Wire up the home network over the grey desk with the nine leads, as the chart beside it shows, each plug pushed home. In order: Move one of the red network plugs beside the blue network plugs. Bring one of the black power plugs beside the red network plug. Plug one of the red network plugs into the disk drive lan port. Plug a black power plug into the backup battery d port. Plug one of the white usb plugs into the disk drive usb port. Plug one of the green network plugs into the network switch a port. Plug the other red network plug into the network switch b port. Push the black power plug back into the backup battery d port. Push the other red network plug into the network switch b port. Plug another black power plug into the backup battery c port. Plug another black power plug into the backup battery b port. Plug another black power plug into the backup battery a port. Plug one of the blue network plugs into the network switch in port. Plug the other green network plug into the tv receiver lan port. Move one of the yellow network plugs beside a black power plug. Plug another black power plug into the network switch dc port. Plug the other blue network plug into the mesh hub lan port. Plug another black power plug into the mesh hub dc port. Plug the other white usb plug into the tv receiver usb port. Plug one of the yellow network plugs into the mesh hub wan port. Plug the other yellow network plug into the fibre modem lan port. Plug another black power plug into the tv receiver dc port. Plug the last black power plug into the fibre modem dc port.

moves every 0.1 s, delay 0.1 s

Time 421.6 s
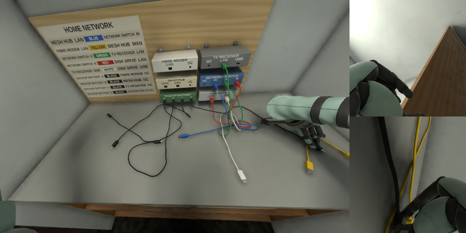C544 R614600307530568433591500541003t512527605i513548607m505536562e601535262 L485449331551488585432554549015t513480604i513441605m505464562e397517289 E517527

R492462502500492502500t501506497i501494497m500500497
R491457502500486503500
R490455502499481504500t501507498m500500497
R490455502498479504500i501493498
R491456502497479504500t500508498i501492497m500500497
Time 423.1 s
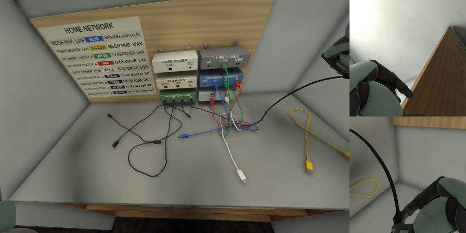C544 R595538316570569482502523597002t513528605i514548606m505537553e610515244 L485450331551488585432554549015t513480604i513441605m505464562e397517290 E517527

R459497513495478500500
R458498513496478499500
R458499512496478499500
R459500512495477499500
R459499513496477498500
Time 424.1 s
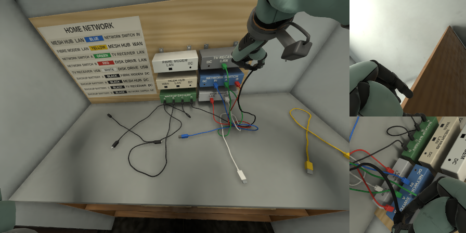C544 R549537333569564533432542560002t513528605i514548606m505537553e591520264 L485450331551488585432554549015t513480604i513441605m505464562e397517289 E517527

R469513510499477496500
R473520510499477496500e489529515
R477527510499477495500
R480532509500477495500
R483532509501479495500
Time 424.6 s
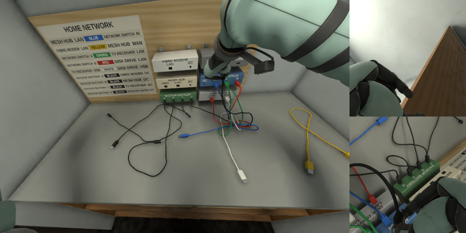C545 R532548340554560559418551524002t513528605i514548606m505537553e584531272 L485449331551488585432554549015t513480604i513441605m505464562e397517289 E517527

R485533511501480495500
R488529514501485497500
R495522517501493499500
R500516516
R501512513500499500500
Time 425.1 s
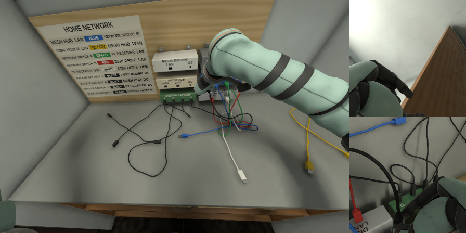C545 R525564349541556572417556503002t513528605i514548606m505537553e580545276 L485449331551488585432554549015t513480604i513441605m505464562e397517289 E517527

R501507509
Rt502509497i501491497
Rt502506498i501494498
R501498498t502505498i501495498m500500501
Rm500500502
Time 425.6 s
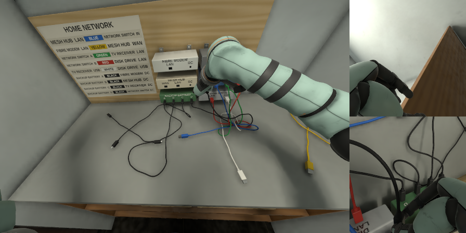C545 R525567353540556572417556502002t513528604i514548606m505537553e578548276 L485449331551488585432554549015t513480604i513441605m505464562e397517289 E517527

hold
Rt500505499m500500502
R502498498
hold
hold
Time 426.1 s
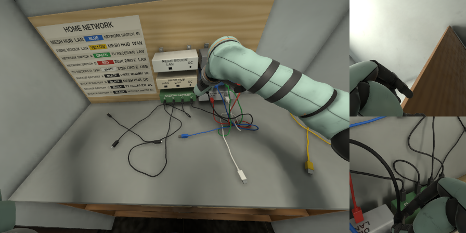C545 R525567353540556572417556502003t513527604i514548606m505537556e578548276 L485449331551488585432554549015t513480604i513441605m505464562e397517289 E517527

hold
R501498504499500500500
R500498510497499500500
R499499511496498500500t501506498
R500499510496499500500t501507498i501493498
R501498507t501508498i501492498m500500499
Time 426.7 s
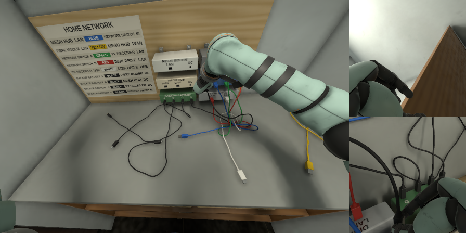C545 R525568357539559570417556499003t513528604i514548606m505537556e574547278 L485449331551488585432554549015t513480604i513441605m505464562e397517289 E517527

R501497505t501509498i501490497m500500498
R501498503t501507498i501491497
R501498502t500505499i500494498
R501498501m500500501
R500499501
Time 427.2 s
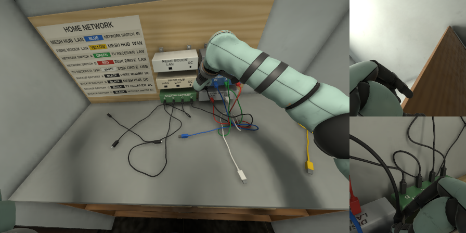C545 R525568360539561569417556497002t513528604i513548606m505537554e570546279 L485449331551488585432554549015t513480604i513441605m505464562e397517289 E517527

R501499501
R501498501
Rt500506498
R501499500t500507498i501493498
Rt500508497i501492497m500500499
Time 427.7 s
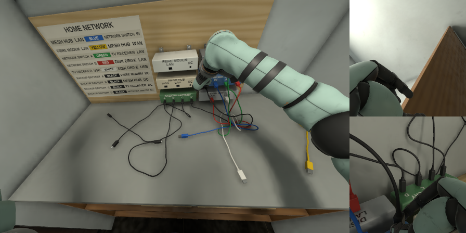C544 R525567361539561569417556497003t514528605i513548606m505537555e569546279 L485449331551488585432554549015t513480604i513441605m505464562e397517289 E517527

Rt500509497i502491497
Rt500512496i502487495
R501499501t501519493i504481492m500500499
R501499502t501521492i504479490
R501499502i504479490m500500499
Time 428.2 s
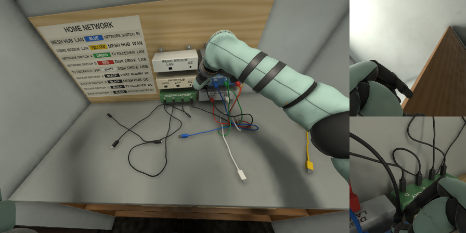C544 R525568362539561569417556497001t514528604i513547606m505538554e569546279 L485449331551488585432554549015t513480604i513441605m505464562e397517289 E517527

R502499503m500500499
R502499504
R502499504
hold
hold
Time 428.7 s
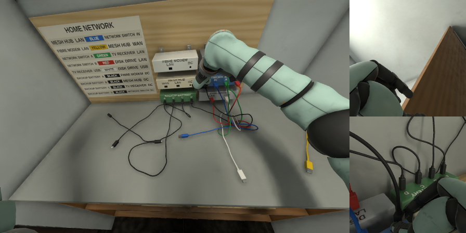C544 R525567363539561569417556497001t515529604i514547606m506538553e568546280 L485449331551488585432554549015t513480604i513441605m505464562e397517290 E517527

R503500503t500522491i504478489
R503500504t500522490i504477488
R503500505
R503500506t499522490
R503500506t498521491i505476488
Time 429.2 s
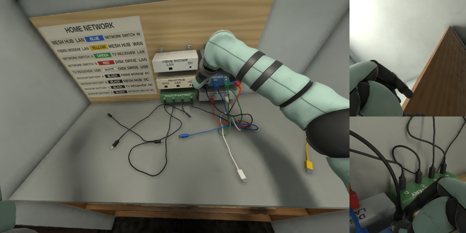C544 R526568364539561569417556497000t516530604i513548605m506538553e567546280 L485449331551487585432554549015t513480604i513441605m505464562e397517290 E517527

R503499505
hold
hold
R503499504500500500500
hold
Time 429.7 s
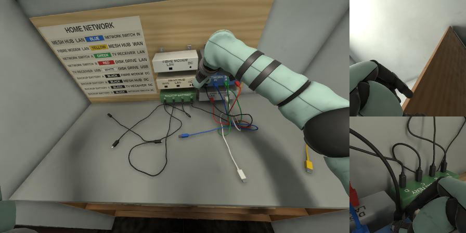C544 R526568365539561569417556497000t516530604i513548605m506538553e566545280 L485449331551487585432554549015t513480604i513441605m505464562e397517290 E517527

Rt500521491
R503500503
R502499501
R502499499
R501499497
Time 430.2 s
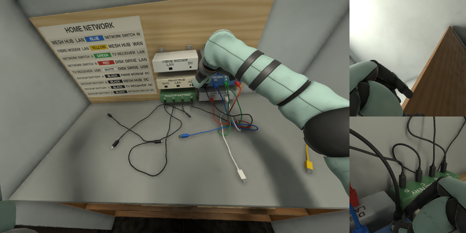C544 R526567364539561569417556497000t516530604i513548605m506538553e566545280 L485449331551488585432554549015t513480604i513441605m505464562e397517290 E517527

R501498496
hold
R501498497t500519492i504478490
Rt499512496i502485494m500500499
Rt499509497i502488495
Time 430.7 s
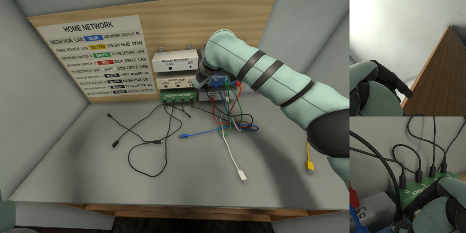C545 R526567363539561569417556497001t515530604i513548606m506538553e568545279 L485449331551488585432554549015t513480604i513441605m505464562e397517289 E517527

Rt500508498i502489497
Rt500503499i501496499m500500501
Rt500500499i500501500m500500501
Rt500499500
Ri500501500
Rt501498500i500502500
Rt500495500i499507499m500500501
Rt499492500i499509499m500498503
Rt499494500m500500503
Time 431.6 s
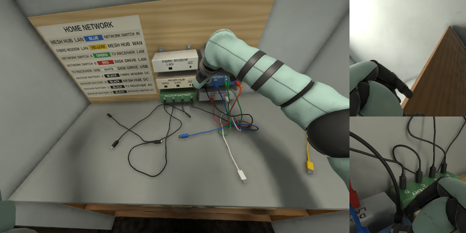C545 R526567363539561569417556497007t515526604i513552606m506538553e568545279 L485449331551488585432554549015t513480604i513441605m505464562e397517289 E517527

Rt499497500m500500506
R500497498t499499500i500501500m500500505
R496492495m500500502
R492487490m500500502
R489482482
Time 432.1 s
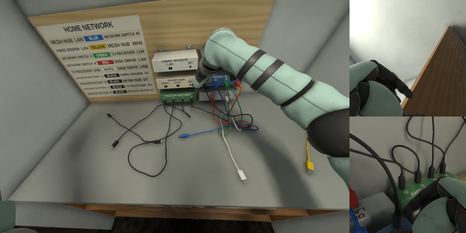C545 R525566362539561569417556497016t513520604i512560605m506537560e567545279 L485449331551488585432554549015t513480604i513441605m505464562e397517289 E517527

R488480475
R490484477m500500502
R493489483500500500500
R497493490
hold
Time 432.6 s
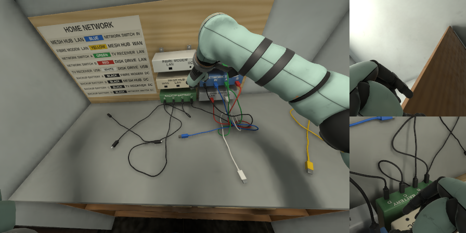C544 R519558353539560570417556497016t513520604i512560605m506536562e570541278 L485449331551488585432554549015t513480604i513441605m505464562e397517289 E517527

hold
hold
R501487496499500503500
R502474493497501506500
R504460490495501509500
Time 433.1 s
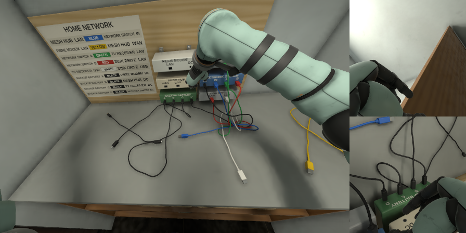C545 R519556351538562569417555497016t513520604i512560605m506536563e570539278 L485449331551488585432554549015t513480604i513441605m505464562e397517289 E517527

R505449488494501512500
R506443486494501514500
R506442485494502516500
R507447485494502518500
R507453484495502518500
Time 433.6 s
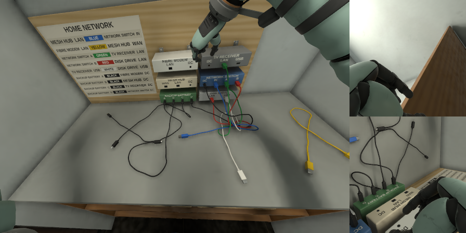C545 R520529345523576560406533494016t513520604i512560605m506536563e571525275 L485449331551488585432554549015t513480604i513441605m505464562e397517289 E517527

R507460484497502519500
R507466484498502519500
R508470485498502519500
R507471485499501520500
R507471484501501520500
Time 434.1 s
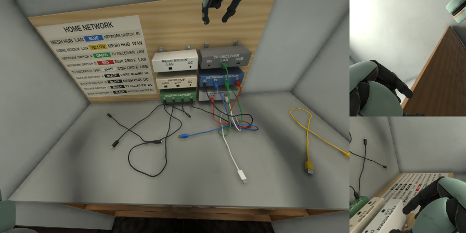C545 R523508337496584555400497497016t513520604i512560605m506536563e577520271 L485449331551488585432554549015t513480604i513441605m505464562e397517289 E517527

R507471484502502519500
R507471484503502519500
R507471483504502520500
R507472483505502519500
R506472484506501519500
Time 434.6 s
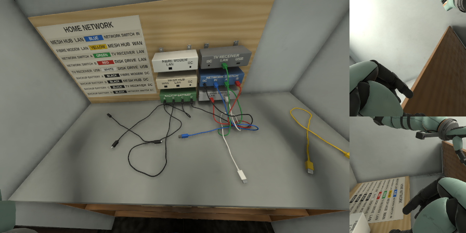C545 R525492329467574559408460499016t513520604i512560605m506536563e587524269 L485449331551488585432554549015t513480604i513441605m505464562e397517289 E517527

R506472484507501518500e513513496
R506472484508502518500e514513495
R505473483509502518500e510515498
R505473484510502517500
R505472484512502516500
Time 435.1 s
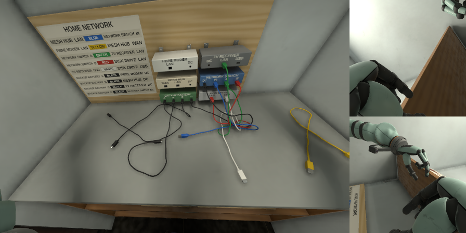C545 R528476320448550569427431494016t513520604i512560605m506536563e595530266 L485449331551488585432554549015t513480604i513441605m505464562e397517289 E517527

R504473484513502516500
R504473484513502515500
R504473484514502514500
R504473484515502514500
R504473484515502513500
